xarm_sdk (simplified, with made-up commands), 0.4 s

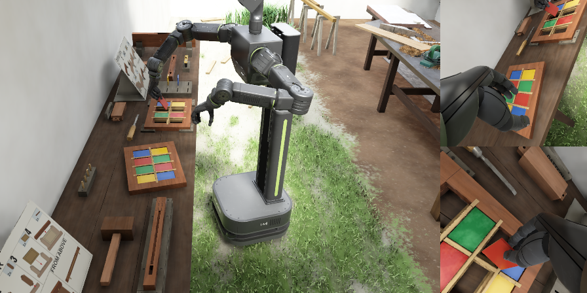R 499 -247 97, -53 8 -85, 80 -29 -53, 0, tips 13 33 104, 17 46 105, 4 45 105, -10 43 102, -23 42 92. L 397 357 267, 0 0 -100, -70 72 0, 39, tips 13 -14 105, 17 -65 106, 3 -65 105, -11 -66 102, -23 -68 92. Base. Camera 747 1710 1076, -25 -79 -55, -96 28 2
right.set_servo_cartesian([498.6, -247.0, 97.3, -148.1, 5.2, 73.5])
right.set_gripper_position(0)
right.move_thumb(12.8, 32.8, 104.5)
right.move_index(17.5, 45.8, 105.4)
right.move_middle(3.8, 44.9, 105.3)
right.move_ring(-10.2, 43.3, 101.8)
right.move_little(-22.9, 41.9, 92.2)
left.set_servo_cartesian([397.5, 357.3, 267.3, -179.8, -0.1, -135.8])
left.set_gripper_position(414)
left.move_thumb(12.9, -13.6, 104.8)
left.move_index(17.4, -65.5, 105.7)
left.move_middle(3.4, -65.4, 105.5)
left.move_ring(-10.5, -65.8, 102.0)
left.move_little(-22.7, -67.8, 92.1)
base.move(0.0, 0.0, 0.0)

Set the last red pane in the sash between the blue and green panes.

right.set_servo_cartesian([496.3, -245.2, 86.4, -146.8, 4.3, 73.7])
right.move_thumb(12.1, 41.9, 101.5)
right.move_index(16.9, 40.5, 103.4)
right.move_middle(3.8, 42.9, 103.3)
right.move_ring(-11.2, 43.3, 101.8)
left.set_servo_cartesian([397.3, 357.0, 267.5, -179.8, -0.1, -135.8])
left.set_gripper_position(415)
left.move_thumb(13.0, -13.5, 104.8)
left.move_middle(3.5, -65.2, 105.4)
left.move_ring(-10.5, -65.7, 102.0)
left.move_little(-22.6, -68.0, 92.1)
